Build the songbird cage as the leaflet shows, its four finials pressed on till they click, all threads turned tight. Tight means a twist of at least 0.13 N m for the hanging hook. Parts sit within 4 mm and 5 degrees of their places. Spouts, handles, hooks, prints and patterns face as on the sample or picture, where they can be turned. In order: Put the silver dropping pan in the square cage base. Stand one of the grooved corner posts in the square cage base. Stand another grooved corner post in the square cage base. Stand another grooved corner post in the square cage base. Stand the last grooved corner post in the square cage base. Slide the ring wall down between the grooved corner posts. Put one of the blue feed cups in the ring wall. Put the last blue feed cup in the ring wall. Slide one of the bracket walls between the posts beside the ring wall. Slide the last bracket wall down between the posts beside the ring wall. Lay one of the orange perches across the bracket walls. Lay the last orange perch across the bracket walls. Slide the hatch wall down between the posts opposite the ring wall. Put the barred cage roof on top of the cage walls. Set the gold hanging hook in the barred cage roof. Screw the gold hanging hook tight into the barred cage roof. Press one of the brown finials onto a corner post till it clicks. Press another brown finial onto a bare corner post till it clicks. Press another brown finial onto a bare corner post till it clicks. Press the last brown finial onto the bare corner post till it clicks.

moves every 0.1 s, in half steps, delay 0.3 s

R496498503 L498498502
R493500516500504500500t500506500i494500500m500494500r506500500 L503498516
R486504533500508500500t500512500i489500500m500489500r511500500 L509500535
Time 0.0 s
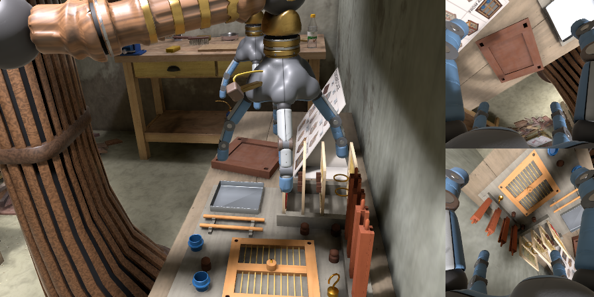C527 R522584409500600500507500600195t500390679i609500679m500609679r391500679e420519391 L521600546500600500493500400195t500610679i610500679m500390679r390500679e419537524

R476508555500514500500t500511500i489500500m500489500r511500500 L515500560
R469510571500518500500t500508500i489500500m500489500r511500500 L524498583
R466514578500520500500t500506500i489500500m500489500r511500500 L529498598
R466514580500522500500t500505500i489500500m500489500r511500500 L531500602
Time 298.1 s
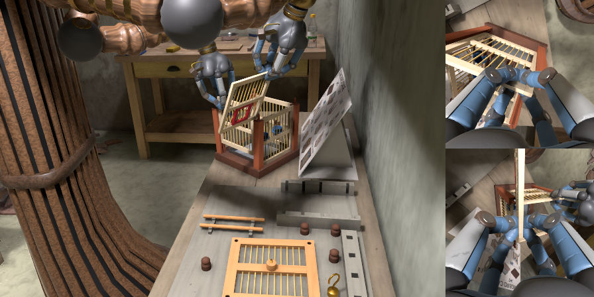C527 R529579522467590529505471596005t500488676i513503677m502513677r489498676e485523423 L493614562519598489405515473000t500507677i507501677m504492677r494492673e408542494

Rt507528479 Lt500471478i461499466m499537470
R500506500500502502500t507528479
R502508498503502504500t507528479 Lt499469475i456499457m504530478
R501508496503500504500t507528479 Lt500471477i461499465m499536470
R501508496503500504500t507528479
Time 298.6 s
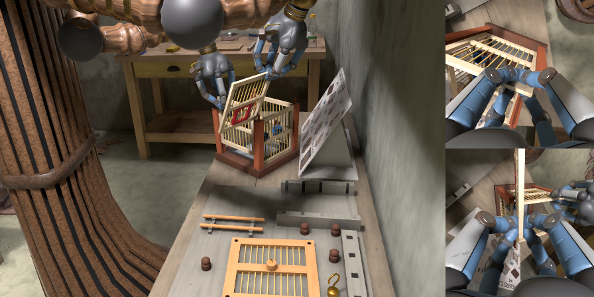C527 R529579522466590529505471596005t500488676i513503677m502513677r489498676e485524423 L493614562519598489405515473000t500506677i507501677m504492677r494492673e408542494

R504508497503500504500t507528479 Lt499469475i456499457m504530478
R502508498503500504500t507528479 Lt499469474
Rt507528479 Lt499469475
Rt507528479 Lt499469475
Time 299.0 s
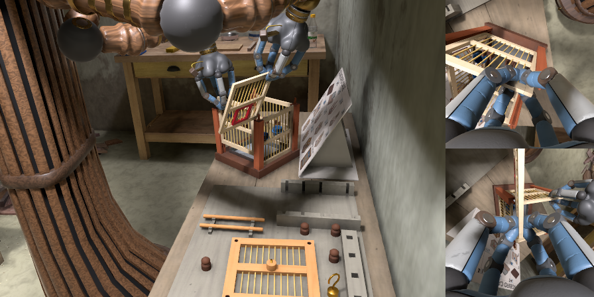C527 R530579521465588531506469595005t500488676i513503677m502513677r489498676e485525423 L493614562519598489405515473000t500506677i507501677m504492677r494492673e408542494

Rt507528479 Lt500471478i461499466m499537470
Rt507528479
R498506500502500502500t507528479m480458462
R497508496504500501500t507528479 Li461499465
R497508494506500501500t507528479
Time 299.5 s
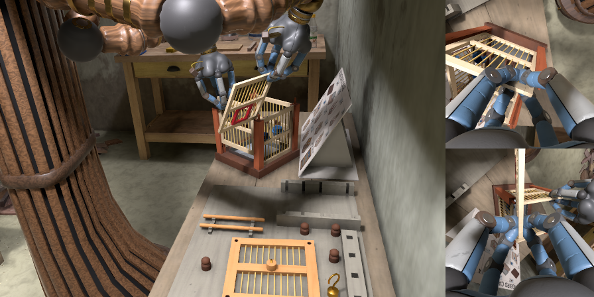C527 R530579521464588532506468595005t500488676i513502677m502513677r489498676e485525423 L493614562519598489405515473000t500507677i507501677m504492677r494492673e408542494

R497508494506500501500t507528479
R497508493506500501500t507528478 Lt499469474i456499457m504530478
R497510493506500501500t507528478 Lt500471477i461499465m499536470
Rt507528478
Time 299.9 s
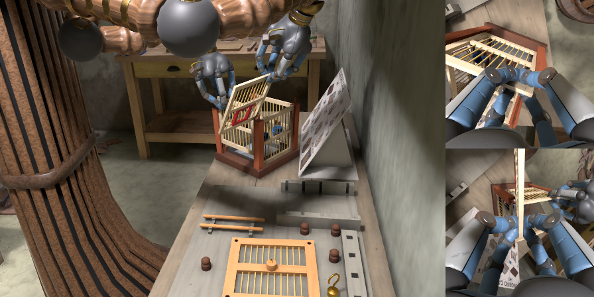C527 R530580519464586535506464593005t500488676i513503677m502513677r489498676e483528421 L493614562519598489405515473000t500507678i507501677m504492677r494492673e408542494

R498508500t508528479r533522472 Lt499469475i456499457m504530478
Rt508528479 Lt499469475
R495504505t508528479 Lt499469475
Rt508528479 Lt499469475
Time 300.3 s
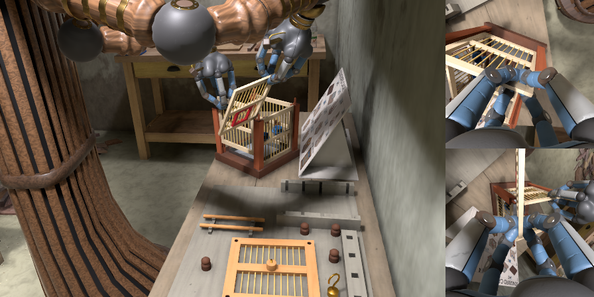C527 R530580518464585538506462592005t500488676i513502677m502513677r489498676e481529419 L493614562519598489405515473000t500506677i507501677m504492677r494491673e408542494

R494506503502500500500t508528479 Lt499470476i458499460m504529479
R496508499504500501500t508528479 Lt499470476
R495508497506500501500t508528479 Lt499469475i456500457m504530478
R495508497506500501500t508528479 Lt500471478i461500466m499537470
R495508497506500501500t508528479
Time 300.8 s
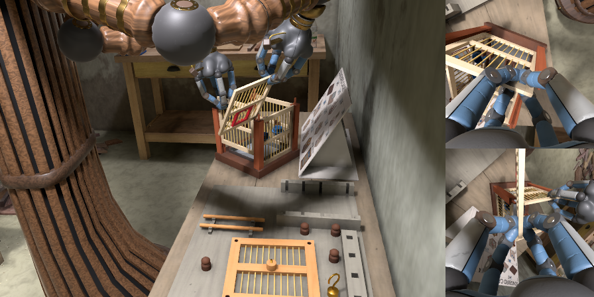C527 R530580517464585539506461592005t500488676i513502677m502513677r489498676e480530418 L493614562519598489405515473000t500506677i507501677m504492677r494491673e408542494

R497510496506500501500t508528479
R498510498506500501500t508528478m480458461
R496508501t508528478
Rt508528478
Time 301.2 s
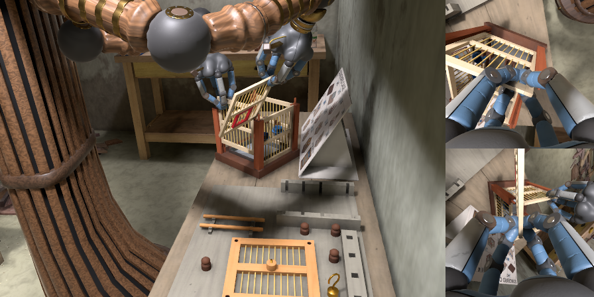C527 R530581516464583543506456589005t500488676i513502677m502513677r489498676e478533416 L493614562519598489405515473000t500507678i507501677m503492677r494492673e408542495

Rt508528478 Li461499465m502532476r530508472
Rt508528479 Lm499536470r530508473
R496506503t508528479
R498508500502502502500t508528479
R498510498504502501500t508528479e493508495 L498504502t499468474i456499457m504530478
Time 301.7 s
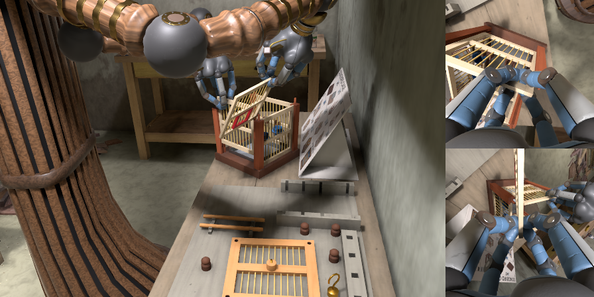C527 R530581515464582545505454589005t500488676i513502677m502513677r489498676e477534416 L493614562519598489405515473000t500507678i507501677m503492677r494492673e408542495

R497512496507500503500t508528479 Lt499468474
R497512496t508528479 Lt500471478i461499466m499536470
R500512498505500503500t508527479 L498504502
R496510501t508528479 Lt500471477m502532476r530508471
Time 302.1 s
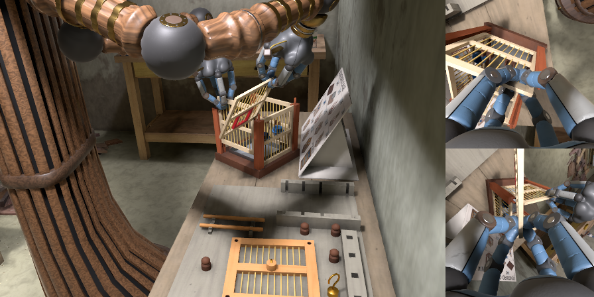C527 R530582514464580547506452587005t500488676i513502677m503513677r489498676e476535415 L493614562519598489405515473000t500506677i507501676m503492677r494491673e408542495

R494508503502500502500t508528479
Rt508528479 Lt499469474i456499457m504530478r530508473
Rt508528479 Lt500471477i461499465m499536470r530508474
Rt508528479
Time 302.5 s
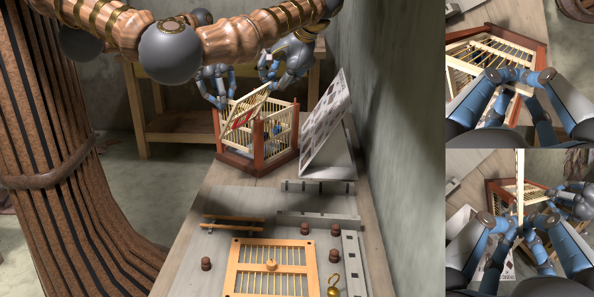C527 R530583513463579550506449586005t500488676i513502677m502513677r489498676e475537414 L493614563519598489405515473000t500507677i507501677m503492677r494492673e408542495

Rt508528479
R496508503502500502500t508528479
R496510499504500501500t508528479 L498504502
R496510499506500501500t508528479
R496510499505500503500t508528479
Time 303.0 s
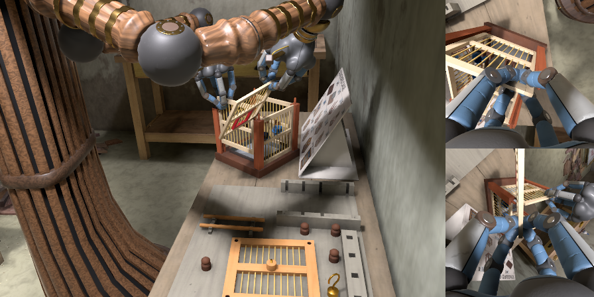C527 R530583513463578551506448585005t500488676i513502677m502513677r489498676e475537414 L493614563519598489405515473000t500507677i507500677m503492677r494492673e408542495

R498512498505500503500t508527479 L498502502
R498510500504500501500t508527479 Lt498468473m502531476
R496508503t508527479 Lt500471478m499536470
Rt508528479
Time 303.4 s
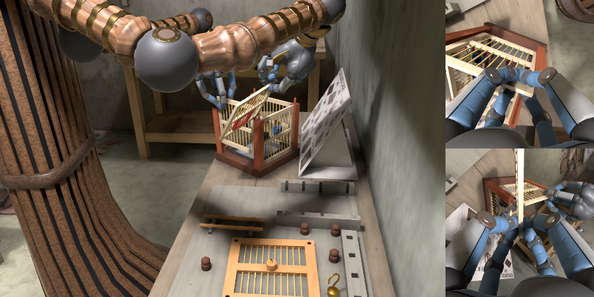C527 R531584512463575554507444583005t500488676i513502677m503513677r489498676e473540413 L493614563519598489405515473000t500507677i507501677m503492677r494492673e408542495

Rt508528479 Lt499469475i456500457m504530478
Rt508528479 Lt500471477i461499465m499536470
R494502509496500501500t508527479
R491496518489502498500t508527479 Lt499469474i456500457m504530478
R488492525483502497500t508528479 Lt499468474
